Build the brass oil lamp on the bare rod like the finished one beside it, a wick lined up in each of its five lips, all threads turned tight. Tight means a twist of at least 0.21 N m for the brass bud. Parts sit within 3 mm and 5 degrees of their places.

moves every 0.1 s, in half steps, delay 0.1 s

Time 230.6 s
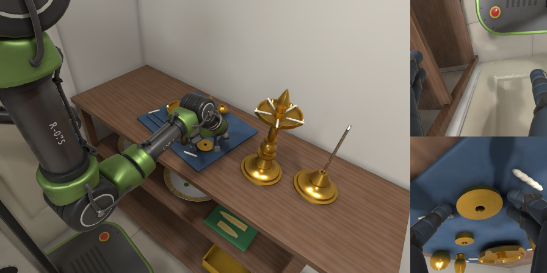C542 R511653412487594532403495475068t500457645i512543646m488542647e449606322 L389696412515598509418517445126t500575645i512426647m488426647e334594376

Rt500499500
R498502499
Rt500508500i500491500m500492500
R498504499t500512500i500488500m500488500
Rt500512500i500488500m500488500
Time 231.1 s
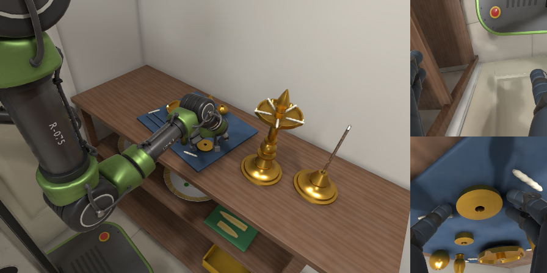C542 R511653412487594532404495474063t500459645i512540646m488539647e448606322 L389696412515598509418517445126t500575645i512426647m488426647e334594376

Rt500506499i500494499m500496499
Rt500516496i500486498m500489497
Rt500526491i500478495m500481494
Rt500528490i500476494m500480494
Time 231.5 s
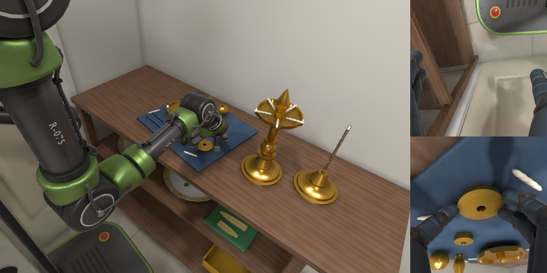C542 R510653412486594532404495474047t500468644i512535646m488530646e449606322 L389696412515598509418517445126t500575645i512426647m488426647e334594376

Rt500527491i500474494m500478494
Rm500477494
R501504498500498500500t500525492
hold
hold
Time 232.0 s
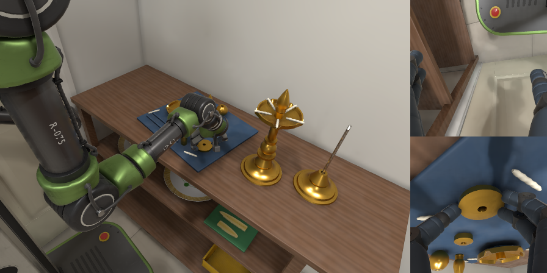C542 R510653412486594532404494474046t500470644i512535646m488531646e449606322 L389696412515598509418517445126t500575645i512426647m488426647e334594376

hold
Rt500524493m500478494
R499494497i500475494
R499478497
R511456481502504496500m500479494
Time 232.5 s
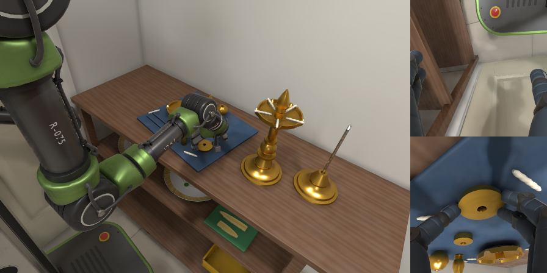C542 R510653412485594531404494473046t500469644i512534646m488530646e449606322 L389696412515598509418517445126t500575645i512426647m488426647e334594376

R529432452508510493500
R551422419512518491500t500523493i500477494m500480494
R568422393515524490500
R579426381515526490500
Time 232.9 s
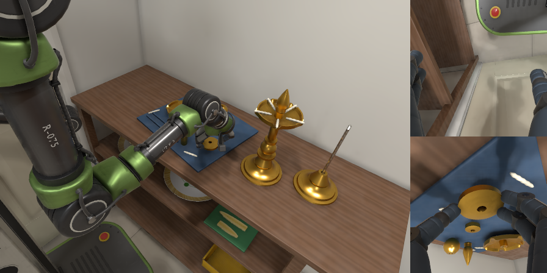C542 R516643404491593536402498479046t500469644i512534646m488530646e446606319 L389696412515598509418517445126t500575645i512426647m488426647e334594376

R586426381515526490500t500522494i500478495m500481495
R592424386512522491500
R600424393508518493500
R609422402503512495500
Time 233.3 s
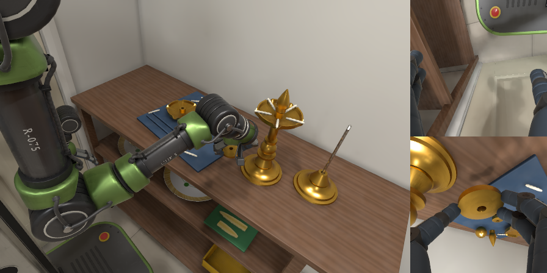C542 R531631385501590545400504493046t500469644i512534646m488530646e441605317 L389696412515598509418517445126t500575645i512426647m488426647e334594376

R617422411499506497500
R622418423496500500500
R628416433492496502500
R627406447491494504500
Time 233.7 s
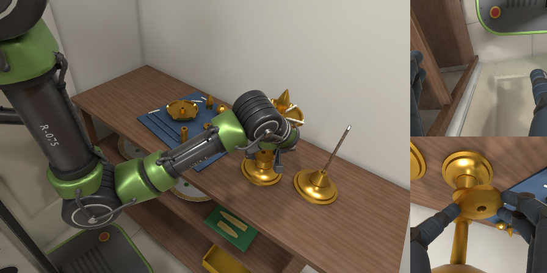C542 R551618371503589545400505496046t500469644i512534646m488530646e453605323 L389696412515598509418517445126t500575645i512426647m488426647e334594376

R624396461491496504500
R618388480493498505500
R615384499493502505500
R618390522493506505500
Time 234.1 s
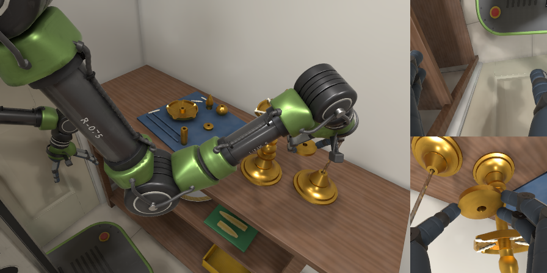C542 R572601365499591540400502494046t500469644i512534646m488530646e480600328 L389696412514598509418517445126t500575645i512426647m488426647e334594376

R623406542492508507500
R616436555491510509500
R597470556492508507500t500521494i500479495m500482495
R566494541493506505500
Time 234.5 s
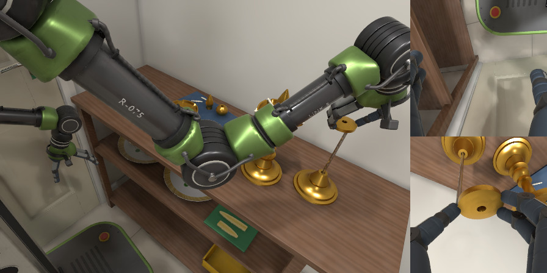C542 R592588371496593536400497498046t500469644i512534646m488530646e505586334 L389696412514598510418517445126t500575645i512426647m488426647e334594376

R535502524
hold
R499498502
hold
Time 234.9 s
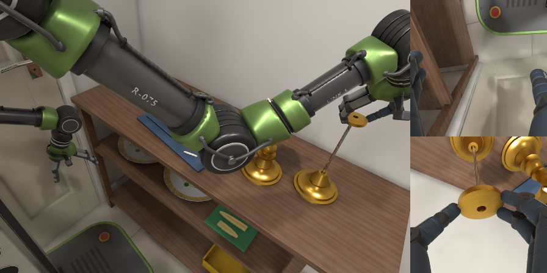C542 R599588375495594533400495500046t500469644i512534646m488530646e512579338 L389696412514598510418517445126t500575645i512426647m488426647e333593376

hold
hold
hold
R495496502
hold
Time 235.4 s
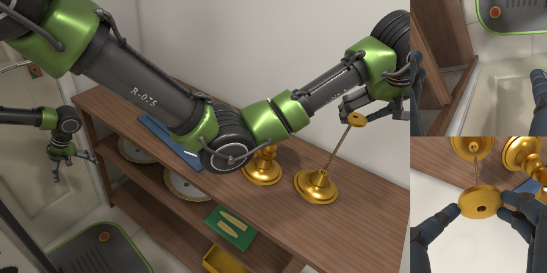C542 R599588376496594534400495500046t500469644i512534646m488530646e512579338 L389696412514599509418517445126t500575645i512426647m488426647e333594376

hold
R496496500
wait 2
R498504499504498505500
R498510499508498507500
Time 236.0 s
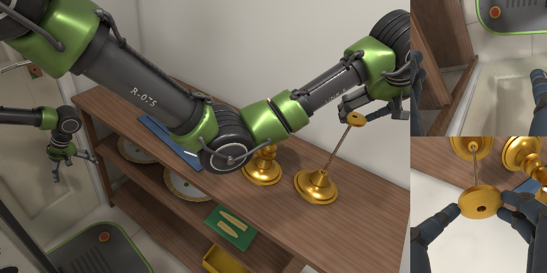C542 R599588376496594534400495500046t500469644i512534646m488530646e512579338 L389696412514598509418517445126t500575645i512426647m488426647e333594376

R498516499508498507500
R498518499
R498520499
R498522499
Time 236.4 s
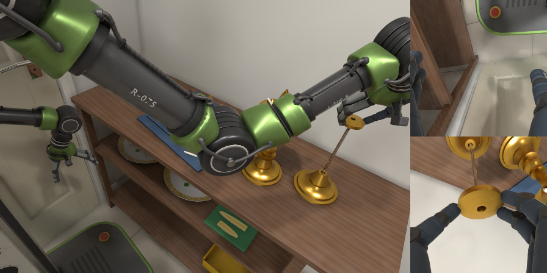C542 R599591376492593537400492499046t500469644i512534646m488530646e512579337 L389696412514598510418517445126t500575645i512426647m488426647e333594376

R498534499500500500500
R496548498
R496564500
R496574500
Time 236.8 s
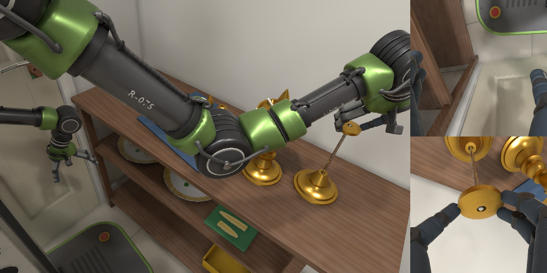C542 R599597376492593537400492499046t500469644i512534646m488530646e510581337 L389696412514598509418517445126t500575645i512426647m488426647e333594376

R496582500
R496584500
R496584500
R496584500
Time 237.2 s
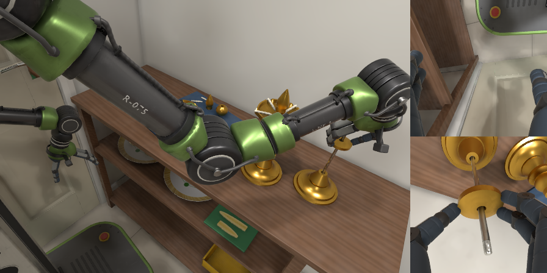C542 R599610376492593537400492499046t500469644i512534646m488530646e506584336 L389696412514598510418517445126t500575645i512426647m488426647e333594376

R496584500t500520495
R496584500
R496582500
R498576499
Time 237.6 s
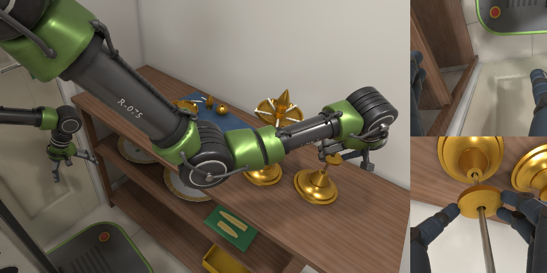C542 R599625376492593537400491499046t500468644i512534646m488529646e503587335 L389696412514598510418517445126t500575645i512426647m488426647e333594376

R498560499i500480495m500484495
R498542499
Rt500520495i500481495
R496506500
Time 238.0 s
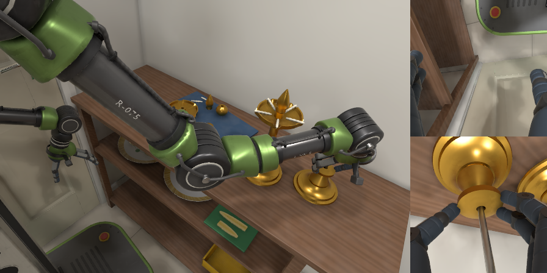C542 R599636376492593537400491499046t500468644i512534646m488529646e502588335 L389696412514598510418517445126t500575645i512426647m488426647e333594376

hold
hold
R497498501t500510498i500490498m500492498
Rt500501500i500500501m500501500
Rt500499500i500502500m500502500
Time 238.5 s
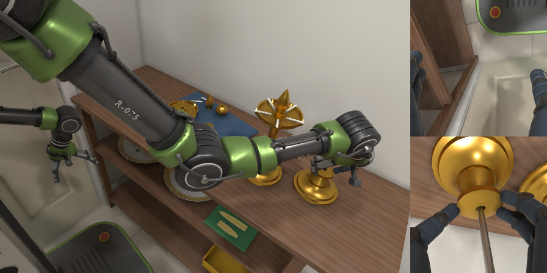C542 R599638376492593537400492499046t500468645i512534646m488529646e502588335 L389696412514598510418517445126t500575645i512426647m488426647e333594376

Rt500498500i500503500m500503500
R498498499500498500500t500497500i500503500m500505500
R497494496t500492500i500507500m500510500
R497474485t500491500i500505500m500509500
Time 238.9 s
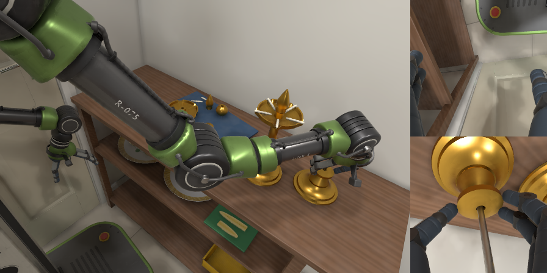C542 R599638376492593537400492498053t500465645i512537647m488533646e502588335 L389696412514598510418517445126t500575645i512426647m488426647e333594376

R496446475502498501500t500494501m500507500
R492404482503496504500
R490372501502494505500
R492362544498490508500
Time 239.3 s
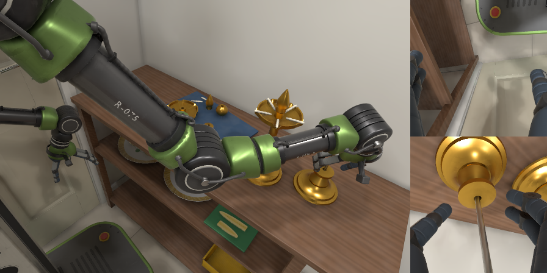C542 R598628373490592538400491497066t500457646i512541647m488541646e502588333 L389696412514598510418517445126t500575645i512426647m488426647e333594376

R491374582491488509500
R490406622484488509500
R484438646479488509500
R470470659477488508500
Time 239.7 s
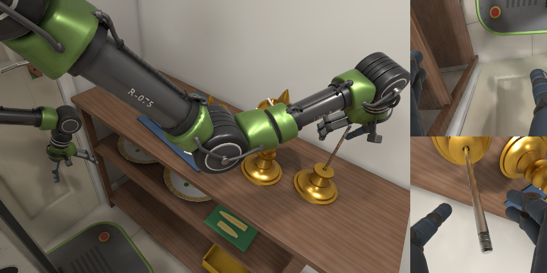C542 R597609387484593532401486491067t500457646i512541646m488541646e509581340 L389696412514598510418517445126t500575645i512426647m488426647e334594376

R454492659478488506500
R433510650481488501500
R415520638487488499500
R397530626493490496500
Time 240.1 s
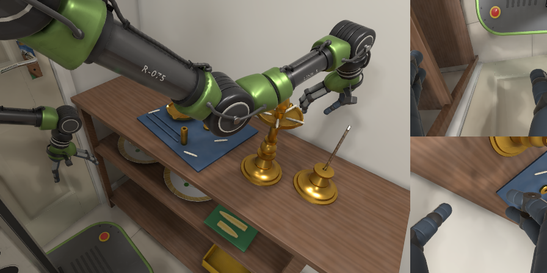C542 R589608413479596518403481486067t500457646i512541646m488541646e512572356 L389696412514599509418517445126t500575645i512426647m488426647e333594376

R386536616497490494500
R380544605502490492500
R377548599505490491500
R376554594508492493500
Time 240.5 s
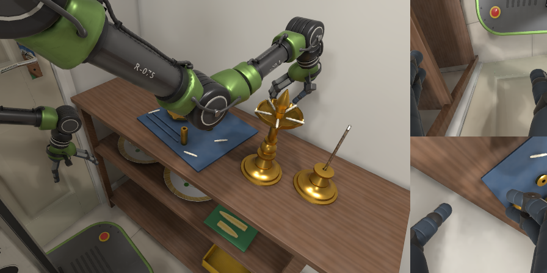C542 R571614432481597515403485481067t500457646i512541646m488541646e501576365 L389696412514598509418517445126t500575645i512426647m488426647e333593376

R375558591511494492500
R372562587514494492500
R372564583517496489500
R373566581522498489500
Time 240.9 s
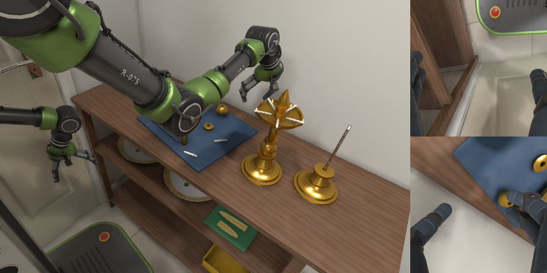C542 R550624447486597521403491476067t500457646i512541646m488541646e488584367 L389696412514598509418517445126t500575645i512426647m488426647e333594376

R379570575523500492500
R398568561520502493500
R423560544516502495500
R454540525
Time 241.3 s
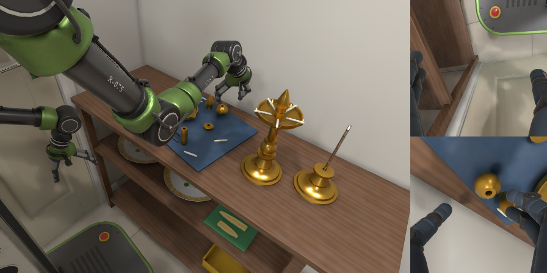C542 R531636460491594532403498476067t500457646i512541646m488541646e475591365 L389696412515598509418517445126t500575645i512426647m488426647e333594376

hold
R493506501
hold
hold
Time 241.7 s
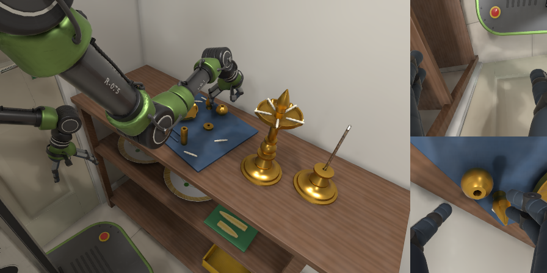C542 R527640462491593535403500476067t500457646i512541646m488541646e472592363 L389696412514598509418517445126t500575645i512426647m488426647e333594376

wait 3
R502498496
hold
R502498496
hold
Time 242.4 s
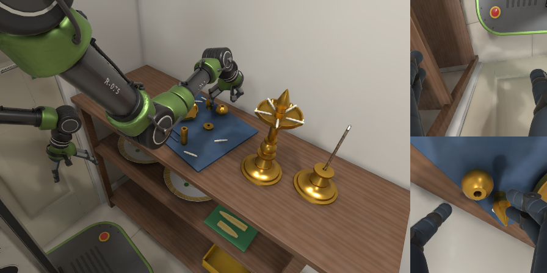C542 R527640462491593535403500476067t500457646i512541646m488541646e472592363 L389696412515598509418517445126t500575645i512426647m488426647e333594376

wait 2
R501514498t500502500i500498500m500498500
R501532498t500510499i500493500m500493500
R501546498t500503500i500497500m500497500
R501550498t500511498i500491499m500491499
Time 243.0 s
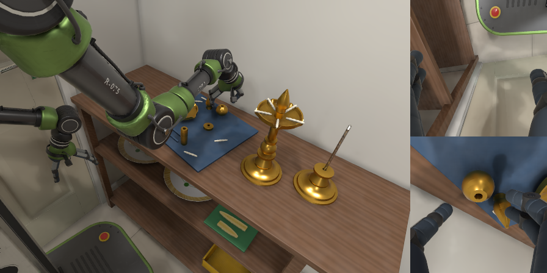C542 R527642462491593535403500476062t500460646i512540647m488539646e472592363 L389696412515598509418517445126t500575645i512426647m488426647e333594376

R499544497t500497500i500501500m500501500
R499536497
hold
hold
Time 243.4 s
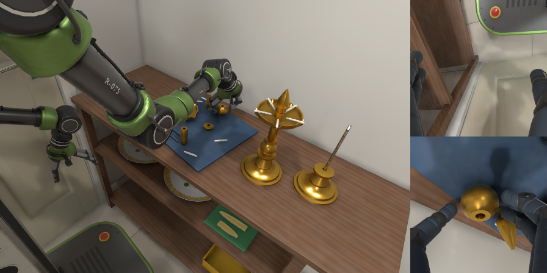C542 R527650462491593535403500476056t500463645i512536646m488536646e472592363 L389696412515598509418517445126t500575645i512426647m488426647e333594376

R498502499
Rm500501500
hold
hold
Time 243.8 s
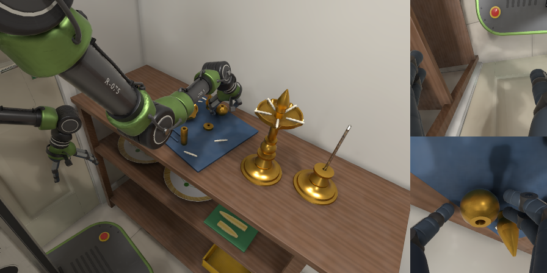C542 R527651462491593535403500476060t500461645i512538647m488538646e472592363 L389696412515598509418517445126t500575645i512426647m488426647e333594376

Rt500505500i500495500m500495500
hold
Rt500505500i500495500
Rt500505500i500495500m500495500
Rt500505500i500495500m500495500
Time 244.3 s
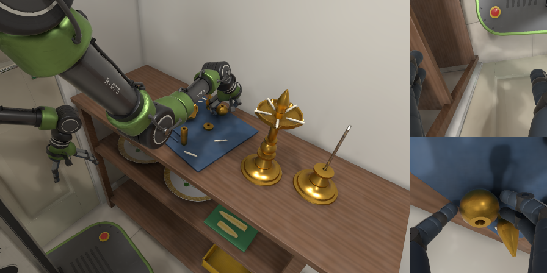C542 R527651462491593535403500476051t500465645i512533647m488534646e472592363 L389696412515598509418517445126t500575645i512426647m488426647e333594376

Rt500505500i500495500m500495500
R501498498500498500500t500505500i500495500m500495500
Rt500499500i500495500m500501500
Rt500505499i500496499m500496499
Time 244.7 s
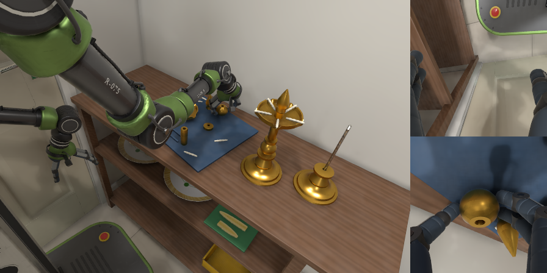C542 R527651462491593535403500476043t500469646i512529647m488530647e472592363 L389696412515598509418517445126t500575645i512426647m488426647e333594376

Rt500517495i500488497m500487497
Rt500528490i500480494m500478494
R499494497t500531487i500477492m500476492
R497480496i500476492m500475492
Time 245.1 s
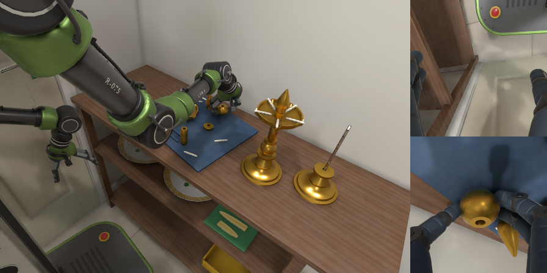C542 R527651462491593534403500475039t500472645i512527646m488529646e472592364 L389696412514598509418517445126t500575645i512426647m488426647e333594376

R503462495
R522436485500498500500t500529489m500474492
R546418470497496501500
R573404454495494504500
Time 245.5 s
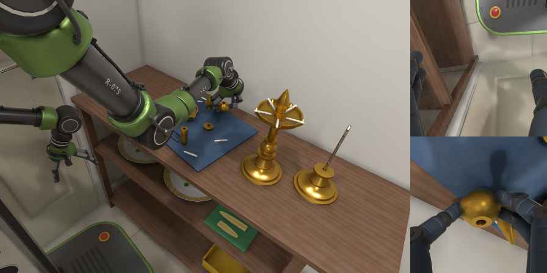C542 R529645461491594534403500475039t500472644i512528646m488529646e472593363 L389696412515598509418517445126t500575645i512426647m488426647e333594376

R592400441493494505500
R605402434492494507500
R608404432492494507500
R607406429492494507500
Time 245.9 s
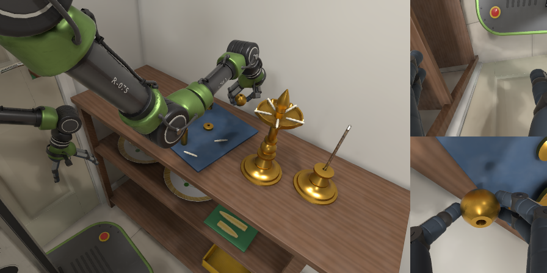C542 R544630452487595530404496472039t500472644i512528646m488529646e480590363 L389696412514598509418517445126t500575645i512426647m488426647e333594376

R605404425493496505500
R601406421495500504500
R599406415496506503500
R594410408499510502500
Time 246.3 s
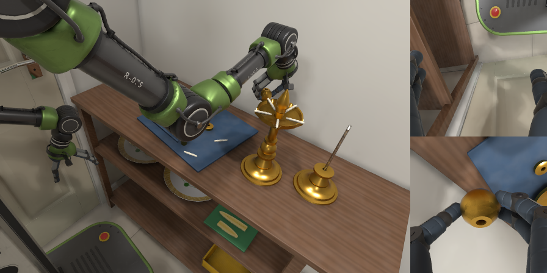C542 R562615439483595526405491470039t500472644i512528646m488529646e492584363 L389696412514598509418517445126t500575645i512426647m488426647e333593376

R591412401500514500500
R584418393501516498500
R578422388502520496500
R569428378505520496500
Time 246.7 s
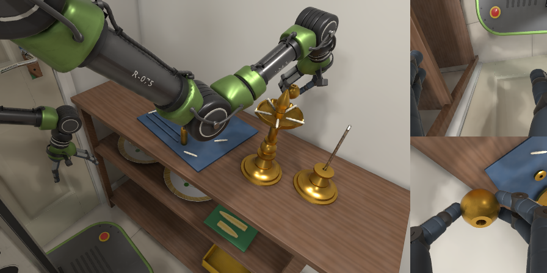C542 R578601423485595527403491478039t500472644i512528646m488529646e502579360 L389696412514598509418517445126t500575645i512426647m488426647e333593376

R561434372505520496500
R556442364506520494500
R552448360507520492500
R548454358507520492500
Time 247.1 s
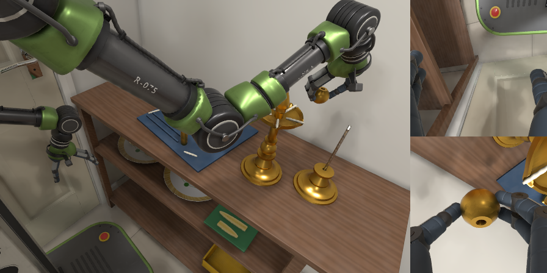C542 R589591402491594532401494490039t500472644i512528646m488529646e507579351 L389696412514598509418517445126t500575645i512426647m488426647e333593376

R544460362505518491500
R536474381504516493500
R528488408503512495500
R515496444
